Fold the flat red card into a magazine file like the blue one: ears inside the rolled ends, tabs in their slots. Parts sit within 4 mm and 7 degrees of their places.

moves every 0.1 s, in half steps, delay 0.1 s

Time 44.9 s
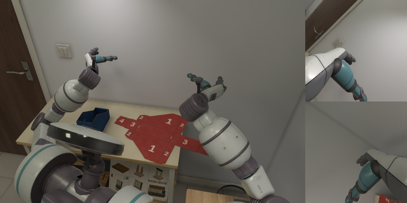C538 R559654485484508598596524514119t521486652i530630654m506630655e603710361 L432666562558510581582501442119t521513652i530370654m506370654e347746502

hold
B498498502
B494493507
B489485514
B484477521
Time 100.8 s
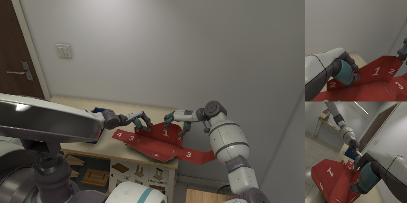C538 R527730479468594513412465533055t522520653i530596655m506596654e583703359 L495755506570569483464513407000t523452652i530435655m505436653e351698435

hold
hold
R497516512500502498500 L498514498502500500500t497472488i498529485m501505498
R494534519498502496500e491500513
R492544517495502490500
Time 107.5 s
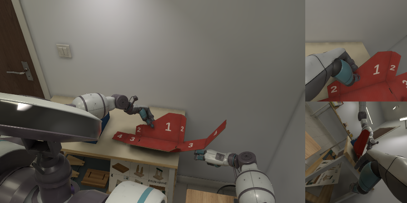C538 R568771465470579554413455517055t522520653i530596655m506596655e588715329 L499757517559567455466469411000t522454653i529435655m506438653e372688447

R483474512494504523500 L499504494517502494500
R483476510496504523500 L499504494519502492500
R485478508496504521500 L499504494517502492500
R488486505497502512500m499501499 L500504496514502495500
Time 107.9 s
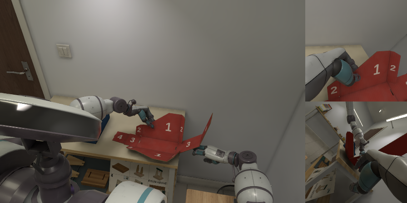C538 R564766467459575552421442521055t522520653i530596655m506595655e585717331 L499757516562569461465480408000t523454653i530435655m506438653e367689445

R494494503 L500506496
R500500502m499502499 L500506498504500500500
Lt496471488i498531484m500499500
hold
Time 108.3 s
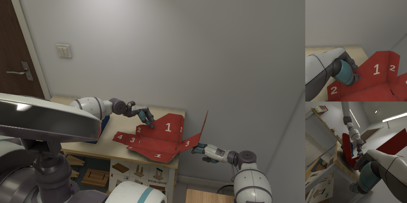C538 R563765468457574552424439522055t522520653i530596655m505595654e584718332 L499757516562569463465483408000t523454653i530435655m506439653e366689444

R498498502 L500506498t496472488i498530484m500506495
R499488506497496506500m501502501 L501504492510500501500
R497480512493492511500 L502502484519500504500t496471488m500505497
R498474516491490515500 L502502478523502506500e480480502
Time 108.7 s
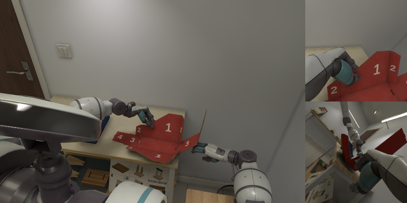C538 R563763468454573550425438522056t522520653i530596655m506596654e584718333 L499757515562571466466485407000t523454653i530435655m506440651e365689445

R494474517490488515500 L502500478523502506500
R482466520486486516500e494476559 L500502480524500502500
R468456521479484514500 L498504480528500495500
R460454522479482510500 L494506481527502493500
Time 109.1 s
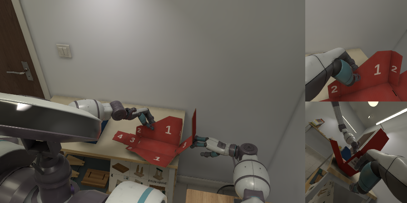C538 R560757471442571539430431521056t522520653i530596655m506596655e583715343 L499756512560577477466498406000t523454653i530435655m505439652e361686444

R458462520481482508500 L492508481523502494500
R456468521486486505500 L494508481517502494500t495472488i498531484m501504498
R456474519490490503500m499501500 L494510483
R463480514 L494512484506500499500
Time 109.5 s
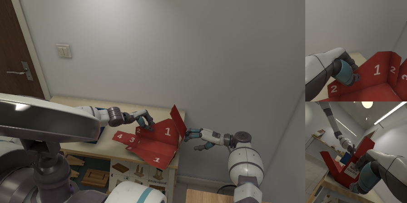C538 R551749475434571524432430521056t522520653i530596655m506596655e580710354 L498755508563577487466512407000t523454653i530435655m506439652e356693439

R471482511498498500500 L495514486504500500500
R483488506 L497516490
R492494505
hold
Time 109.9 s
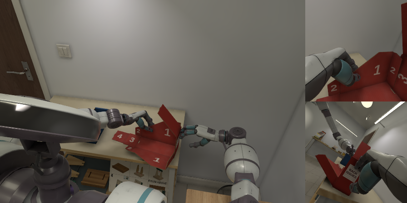C538 R545746476434572522431430521055t522520653i530596655m505596655e579710356 L498755507564576488466514407000t523453652i530435655m506438652e354696437

Rm501502500
Lt494473488m501506497
hold
R500500504 L498516496
R500498504m500501500
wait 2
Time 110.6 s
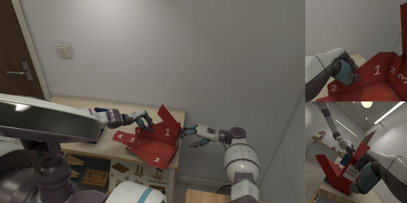C538 R546746476434572522432430521056t522520653i530596655m506596654e579710357 L498755507564576488466514407000t523453652i530435655m507438652e354696437

hold
R493488493500504500500e517500474 L497516490
R486474483500508500500m499500500 L495514486e494502497
R486464483 L494514483t503468486i499524489
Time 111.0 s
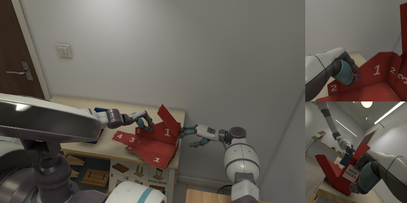C538 R545745476434572522432430522056t522520653i530596655m506596654e580710355 L498755507564576488466514407000t523453652i530435655m507438652e353696436

R489460495500502500500 L494514484
R484458506500502496500 L497516488498502502500
R477456512497500492500i499500500m501501500 L497516494496502502500t502470486i499525488m500509495
R469462515495500486500m501500500
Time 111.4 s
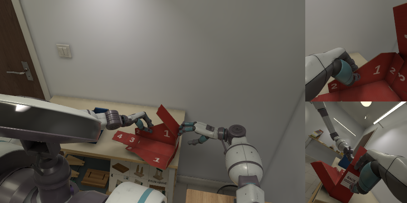C538 R542737474436573524432431524055t522520653i530595655m505596654e584709349 L497755504564576488466514407000t523452652i529435655m507436653e352696436

R463474516492500481500 L499514494498500502500
R457486514489500473500i500501500e518462518
R459488514489500469500e520454522
R469492511491500471500
